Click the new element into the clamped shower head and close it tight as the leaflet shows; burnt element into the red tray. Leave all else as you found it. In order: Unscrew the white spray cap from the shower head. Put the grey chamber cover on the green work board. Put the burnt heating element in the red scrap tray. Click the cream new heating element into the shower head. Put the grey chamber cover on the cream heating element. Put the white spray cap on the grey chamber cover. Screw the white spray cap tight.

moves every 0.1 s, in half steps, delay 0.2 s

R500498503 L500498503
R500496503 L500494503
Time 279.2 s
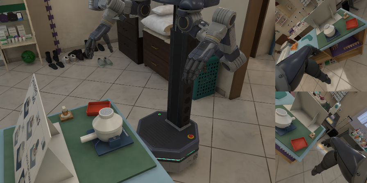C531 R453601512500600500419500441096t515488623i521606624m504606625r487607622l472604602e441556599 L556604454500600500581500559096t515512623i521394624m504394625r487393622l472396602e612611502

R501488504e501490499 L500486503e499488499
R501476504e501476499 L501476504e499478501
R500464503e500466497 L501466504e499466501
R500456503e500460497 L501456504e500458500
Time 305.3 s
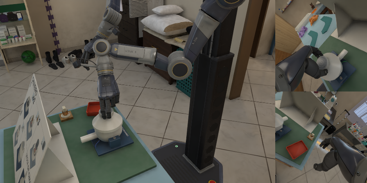C531 R447612500500600500412500453068t515506624i524588626m506588625r490540566l479539559e466532587 L466628428500600500463500593048t517485625i524422625m506422626r490457556l478459551e532588453

L504494500500456500500t499476495m500512497
Lt499475495
Lt499473494i498513498m500513497
hold
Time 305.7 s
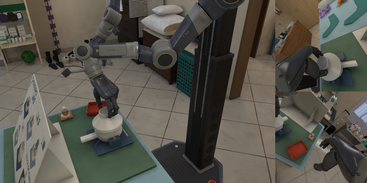C531 R447612500500600500412500453068t515506624i524588626m506588625r490540566l479539559e466532587 L467627428500600500426500567048t516485625i524422626m506422626r490457556l478459551e524581455

Lt499476495i498511498m500512497
L506496501t499490499i499505500m500505499
L506496501500506500500t500501500i500499500m500499500
L504498500500512500500t500502500i500498500m500498500
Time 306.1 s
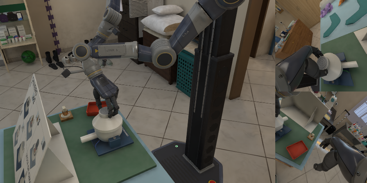C531 R447611500500600500412500453068t515506624i524588626m506588625r490540566l479539559e466532587 L467627428500600500426500567049t517485625i524422626m507422626r490457556l478459551e524581455

L504498500500518500500t499503500i500497500m500497500
L503500499501540503500t499503500i500496500m500496500
L502502496501564503500t499505500i500494500m500495500r500500503l500500502
L502502496500584500500t499503500i499497500r500501504l500501503
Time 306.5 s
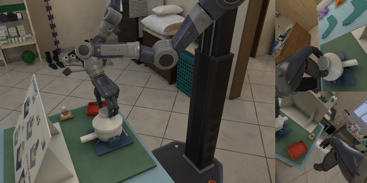C531 R447611500500600500412500453068t515506624i524588626m506588625r490540566l479539559e466532587 L467627428500600500439500579055t517489625i524418626m507418626r490457556l478459551e528584455

L501500498500598500500r500502507l501502506
L503500499500604500500
L504500500500606500500t499500500r500500504l500500503
L504498500500604500500r500500502l500500502
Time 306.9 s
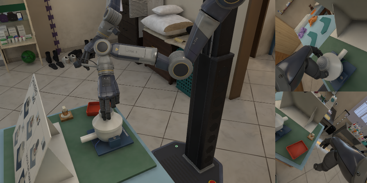C531 R447611500500600500412500453068t515506624i524588626m506588625r490540566l479539559e466532587 L467628428501600500506500600062t516492625i524415626m507415626r490459562l479461557e545595451

L502498501502604501500t499499500r500500502l500500502
L502500501502604501500
L503500499501600503500r500501502
L502498496501598503500e527504483
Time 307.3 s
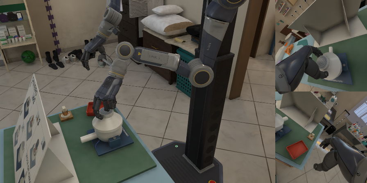C531 R447611500500600500412500453068t515506624i524588626m506588625r490540566l479539559e466532587 L467628428502600500576499565061t515492625i523415626m507415626r490459565l478461559e562600447

L502498496501600503500e504500471
L502500496502600501500
L502500496500600500500
L501500498502602501500
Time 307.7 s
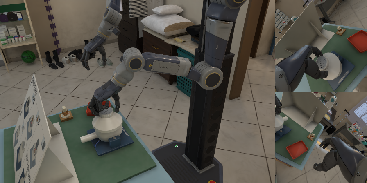C531 R447611500500600500412500453068t515506624i524588626m506588625r490540566l479539559e466533587 L467628428501600499600499495061t515491625i523415626m507415626r490460566l478461559e564600442

L503498499503604499500
L503498499503604499500
L501498498503604499500
L501498498500606500500
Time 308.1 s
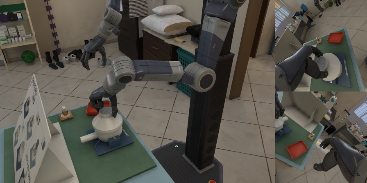C531 R447611500500600500412500453068t515506624i524588626m506588625r490540566l479539559e466532587 L467628428500600499567499426061t515491625i523415626m507415626r490460566l478461559e551596432

L504496497500606500500
L504496497501594498500
L503496499501578498500
L504498500502552501500
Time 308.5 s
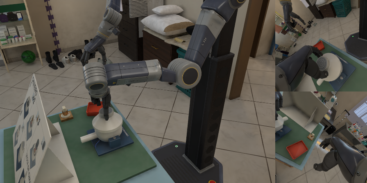C531 R447611500500600500412500453068t515506624i524588626m506588625r490540566l479539559e466532587 L467628428500600499496499400061t515491625i523415626m507415626r490460566l478461559e534583422

L504498500502522501500
L503498499
hold
hold
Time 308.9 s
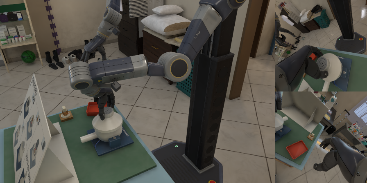C531 R447611500500600500412500453068t515506624i524588626m506588625r490540566l479539559e466532587 L467627428500600500472500404061t515491625i523415626m507415626r490460566l478461559e529579421

Lt500493500i500507500m499509500
L503500499498498499500t500490500i500510500m499511500
L503500499500496500500i500509500m500506500
L504498500500492500500t500502499i500501499m500501499
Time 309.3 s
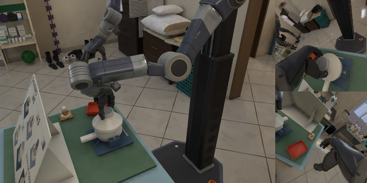C531 R447611500500600500412500453068t515506624i524588626m506588625r490540566l479539559e466532587 L467628428500600500473500404051t515487625i524421626m506421626r490460566l478461559e529579421

L504498500500484500500t501485498i499507499m500509498r500499498l500500499
L503500499500474500500t503468493i499515497m499517495r500500497l500500497
L503498499499452502500t505456486i498521495m499523492l501500497
L502498501499430502500r500500497
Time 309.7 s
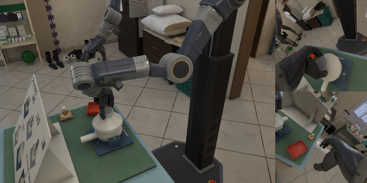C531 R447611500500600500412500453068t515506624i524588626m506588625r490540566l479539559e466532587 L467628428500600500485500401048t514486624i524423625m506422626r490460565l478461558e532581421

L502498501500414500500t505457486i498522495m500524492r500500497l501499498
L503498499500402500500t504460488i498521496m500523493r500500497l500499498
L503498499500398500500t504466490i498518496m500520494r500500497l500500498
L504498500500396500500t503472494i498515498m499517496r500500497l500500498
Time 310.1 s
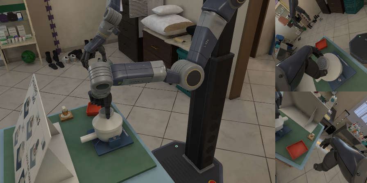C531 R447611500500600500412500453068t515506624i524588626m506588625r490540566l479539559e466532587 L467627428500600500546500411047t514485624i525423625m506422626r490460561l479460555e545592428

L504500500500396500500t503480496i498511498m499513497l500499498
L504500500500398500500t503484498i498509499m500511498r500499498l500499498
L504500500498400499500t502488499i498508499m500510498l500499498
L504500500498400499500t502486498m500512497r499499499
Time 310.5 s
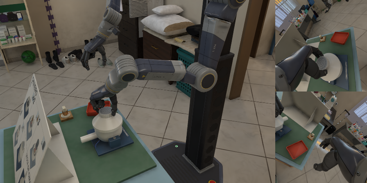C531 R447611500500600500412500453068t515506624i524588626m506588625r490540566l479539559e466532587 L467627428500600501596500471048t515485624i524422626m506421626r491460558l479459552e560599440

L504500500498400499500t502480497i499512498m500514496r499499499e516504529
L505500498498402499500t502473494i499516497m500518495e493500530
L506500501498400499500t502469492i498518496m500520494r500499499
L506500501499398497500r500499499
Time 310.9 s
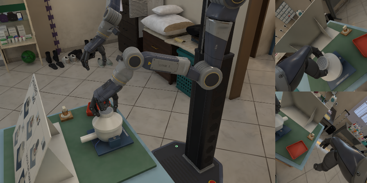C531 R447611500500600500412500453068t515506624i524588626m506588625r490540566l479539559e466532587 L466627428500600501590500545048t516485625i524422626m506422626r490459557l478459551e565601446

L506498501499396497500t502471493
L506498501499396497500i498517497m499518495r500499499
L506498501499396497500t500473494i498516497
L506496501499396497500t500475495i498514498m500516496
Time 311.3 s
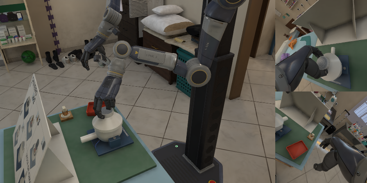C531 R447611500500600500412500453068t515506624i524588626m506588625r490540566l479539559e466532587 L467627428499600501532500595048t517485625i524423626m506422626r490458556l478459551e552598449

L506496501501396498500t499476495m500515496
L506496501501398498500t499478496i498513498m500514496
L505494503501410498500t499478496i498512498
L505494503501428498500t499479496i498511498m500513496
